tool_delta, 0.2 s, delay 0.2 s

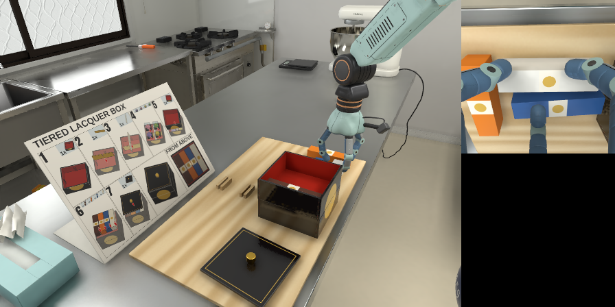R 282 476 768, -1 100 -2, -89 -2 -45, 58, tips 0 -37 146, 32 19 146, -32 18 147. Base. Camera 553, -2 50 87, 100 4 0

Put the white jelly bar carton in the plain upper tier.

R500501509500500500501i500500500m500501500 B500500500
